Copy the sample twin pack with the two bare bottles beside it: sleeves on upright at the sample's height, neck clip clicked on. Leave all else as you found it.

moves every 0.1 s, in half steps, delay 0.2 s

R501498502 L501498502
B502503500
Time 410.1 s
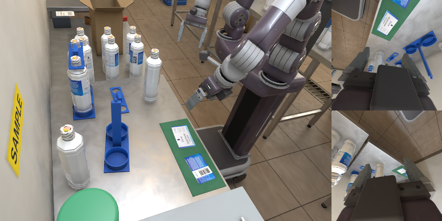C543 R545622505485593466596505472094e594513533 L545616393473593526422495438094e600522417

B506511501
B512522502
R501500493 L501502493 B519533503
B525543503
B529550504
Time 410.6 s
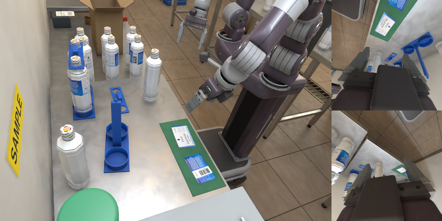C543 R543622496485593466596505473094e593513524 L544616385473593526422495437094e599522408

B531555505
B532558505
B533559505
B532557504
B530552504
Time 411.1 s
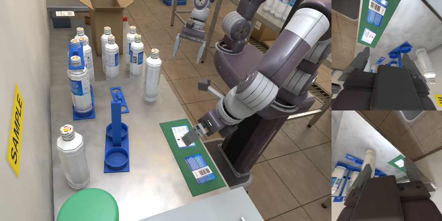C543 R538622465486593466596505474094e588513499 L540616354473593526423496436094e595522382

B526546504
B521538503
B516528502
B510517501
hold
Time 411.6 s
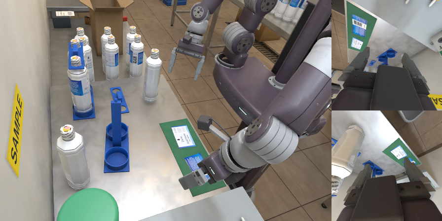C543 R533622435487593466597505475094e582513466 L536617324473593526424496435094e591522350

hold
hold
hold
hold
hold
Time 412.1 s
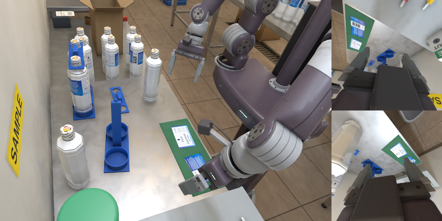C543 R533622434487593466597505475094e581513464 L536616323473593525424495435094e591522348

hold
hold
R513506485503462507497 L499492507475526503500
R523512465510424515494 L494486510452554507500
R528514457510406517500 L491480513442568508500
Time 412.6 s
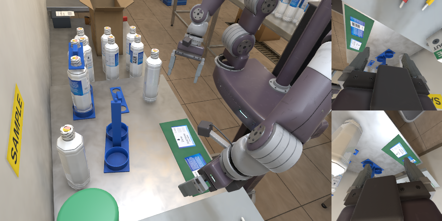C543 R533623432488593466599507484091e581514464 L536616323474594522420492440094e591521349

R527514458509406518497 L489478514442568508500
R527514458507404519500 L489476514443570510500
R527514460507404519497 L487476515444572509500
R526514461504404518500 L486474518445572511500
R523514460502404517497e474508473 L483472519447564514500
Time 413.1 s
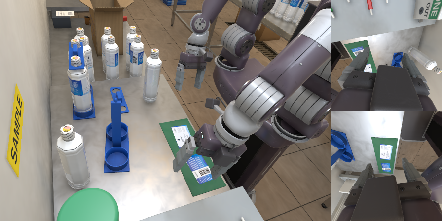C543 R540627421501595469574520564082e575516459 L533611326470595489405471509094e597515363

R523514460502402517500e474506468 L481470520456542528500
R523514460500402518496 L478470519465522543500
R521514461497404517500 L477466522472514551500
R519514462497404517497 L479462526471520550500
R517514461497404517500 L477462531467540538500e516504506
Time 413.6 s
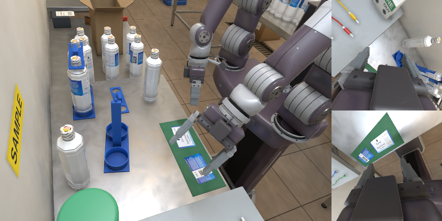C543 R545631411510597476496524597075e569518451 L527604330439573470426461554094e606512370

R517516461496404515497 L477464535464558526500e507506497
R516514459496404515500 L476466538465564524500e498506487
R513514458494404516496 L479468539470564526500
R511514459494404514500 L482470540477564527500
R511514459494404514497 L484470541483564528500
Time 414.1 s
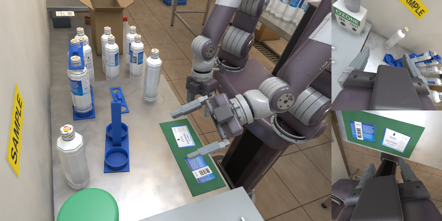C543 R549635400514598485420520557065e567523442 L521595340412546488471467590094e608514369

R510516457494404514500 L488472539486564527500
R510516457494404514496 L491474536487564524500
R508516456493404512500 L494474534486566522500
R508514456493404512497 L496478533485566519500
R507514454493402512500 L497482530485566516500
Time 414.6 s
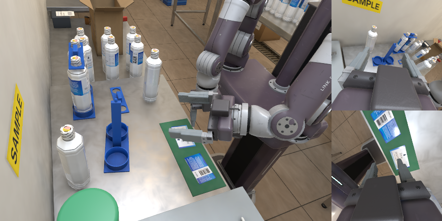C543 R552640389513599492404510474058e566528431 L518588350411527536532481593094e600517358

R507514454494402512496 L500484529484566512500
R504516454494404512500 L502484528483564510500
R503516452494404512497 L504486527483564506500
R504516454494404512500 L506488526483564502500
R504516454496404511497 L508490521484558499500
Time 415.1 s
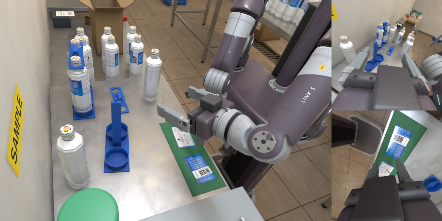C543 R553644376508600497459500409048e567535421 L518584357443528577580497560094e589523349

R504520454497404512500 L504494513490538498500
R504528458499408512500 L503496507
R502542472501434506500
R501550488501464502500
R501536497500486500500
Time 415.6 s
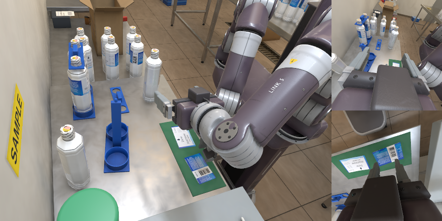C543 R554651365500600500536500407045e569543411 L519583360467534588594500535094e583527347

hold
hold
R502498504
hold
hold
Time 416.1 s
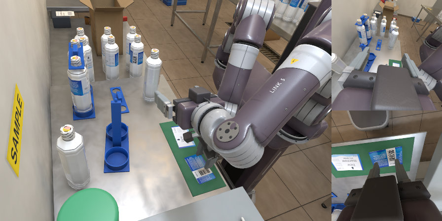C543 R554656364501600500542500409045e568547408 L519583360467534588594500535094e583527347

R502498504 L500498504
R502496504 L501496506
R502496504
hold
hold
R499516503
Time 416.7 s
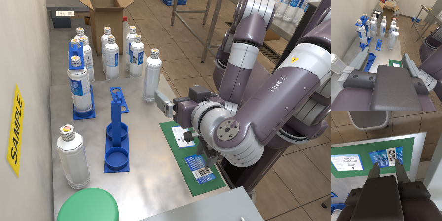C543 R554656364501600500542500409045e568546408 L519582360467534588594500535094e583527347

R496534502
R494542501
R495538498500500500500
R498528501
R501516502
R501510502
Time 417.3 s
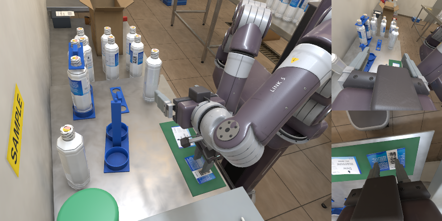C543 R553665364501600501542500409045e566553405 L518582360467534588593500535094e583527347

R501510502
hold
hold
R501498502500500500497
R501498502500500500496
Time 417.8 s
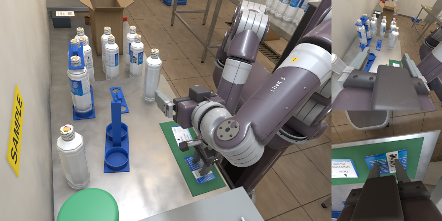C543 R553667364501600501542500409045e566554404 L519582360467534588594500535094e583527347

hold
R501498502500500500503
hold
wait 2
R501500502
hold
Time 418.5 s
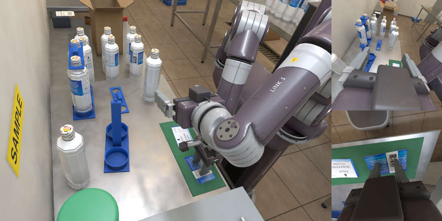C543 R553667364501600501542500409041e566554404 L519582360467534588594500535094e583527347

hold
hold
hold
R502502504
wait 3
R501502502500500500490
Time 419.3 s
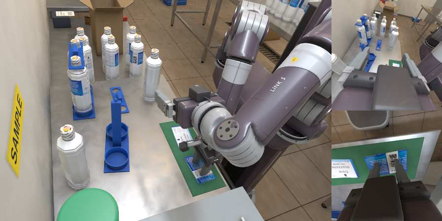C543 R553668364501600501542500409044e566555404 L519582360467534588594500535094e583527347

R501502502500500500490
R502502504500500500490
R502502504500500500490
R502502504500500500490
R502502504500500500490
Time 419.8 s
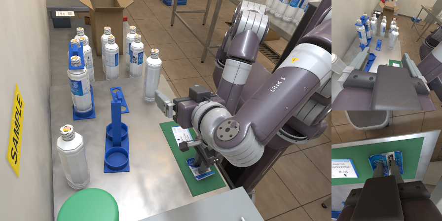C543 R553668364501600500542500409024e566555404 L519582360467534588594500535094e583527347

R502502504500500500497
hold
R501496502
R502476504
R502454504
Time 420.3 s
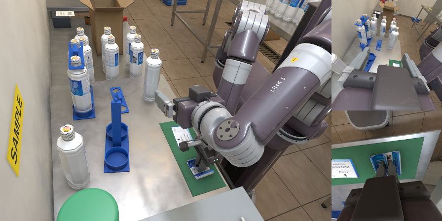C543 R553667364500600500542500409012e566554404 L519582360467534588594500535094e583527347

R502444504
R501444502
R501444502
R501450502
R501470502
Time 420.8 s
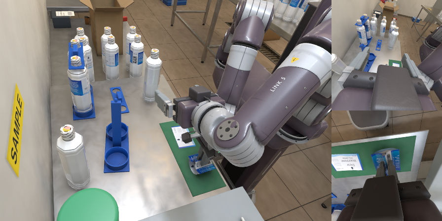C543 R553656364500600500542500409012e567547408 L519582360467534588594500535094e583527347

hold
hold
hold
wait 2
R495496503496498502500
R468482502478488510500
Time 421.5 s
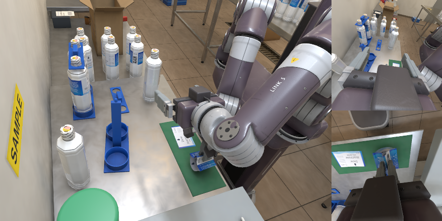C543 R553651364500600500542500409012e568544410 L519582360467534588594500535094e583527347

R441464502459480520500
R424450503449484529500
R419442503447496532500
R419438503447508532500
R419434506447514532500
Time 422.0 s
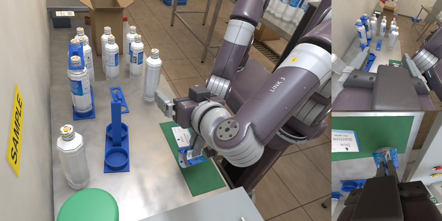C543 R538642364485593467553479418012e567535423 L518582360467534588594500535094e583527347

R416428514449510533500
R414420524454502538500
R420412527457486545500
R428406530461474548500
R439404534463466547500
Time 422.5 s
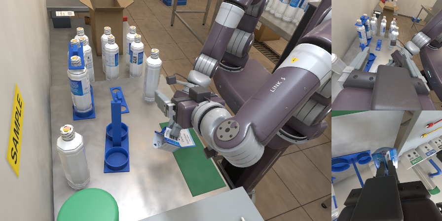C543 R517623367460561432561462430012e565530438 L519582360467534588594500535094e583527347

R449404533461464543500
R460408537462460541500
R470408539464458540500
R481414543466454536500
R489422547470448534500 L499498507
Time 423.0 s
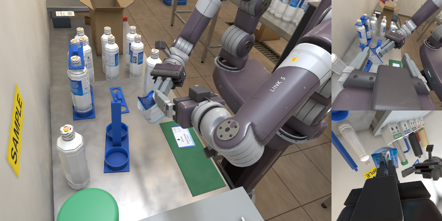C543 R505598376472520406591473468012e556531449 L518582360467534588593500536094e583527347

R498434552478444533500 L491498536
R505446556483442530500 L479498568
R511456559489440523500 L473498586
R512466561496442515500 L474498584
R508482540500462509500 L485498552
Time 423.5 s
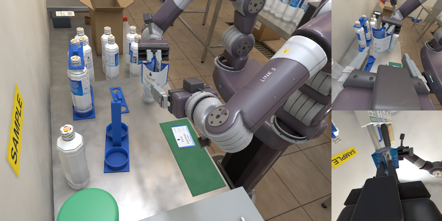C543 R505583387513499401599495513012e546534455 L515582369467534588594500535094e583526350

R505494515500484504500
L503498501
hold
L503498501
hold
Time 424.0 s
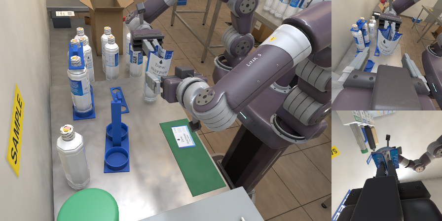C543 R506580394535500406594500535012e539537457 L512582378467535588593500535094e581525355

R500500500
hold
hold
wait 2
L492502524503500501500
L481504549505500502500
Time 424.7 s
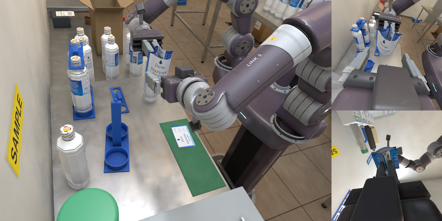C543 R506580394535500406594500535012e539537457 L512582378467535588594500535094e581525355

R501498502 L479504559505500502500
L482500555504500503500
L485498552504500503500
L487496546505500502500
L492498529
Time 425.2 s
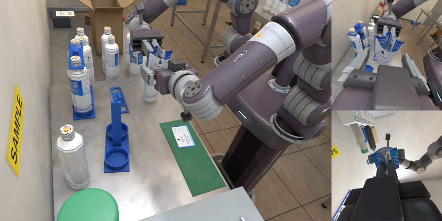C543 R506580394535500406594500535012e538537457 L507583388467531589594500535094e579525359

L499498512
L503498501
hold
hold
L502498499500500500486
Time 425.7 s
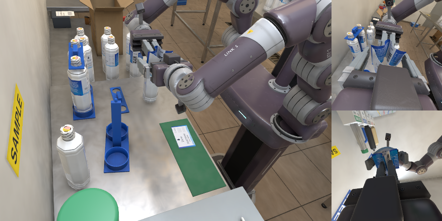C543 R506580394535500406594500535012e539537457 L505583394466529590594500535094e577526361

hold
hold
L503498501
hold
hold
R502498499500500500524
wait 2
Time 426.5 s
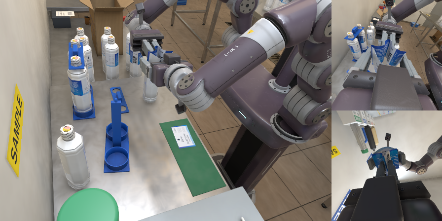C543 R506580394535500406594500535012e539537457 L505583394466529590594500535080e577526361

hold
hold
hold
R494500520
R481500553500502500500
R478506579512510501504 L489502490500490500500
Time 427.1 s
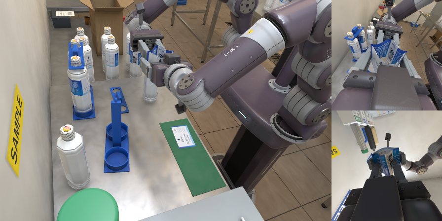C543 R506580394535500406594500535036e538537457 L505583394466529590594500535080e577526361

R487520588533520500500 L462506472500474500500
R501532590548528499505 L446510457499462498500
R511538592554532501500 L440510449499458498500
R516540597554534501505 L439512447497458499500
R516540603554536501500 L437512448497456499500
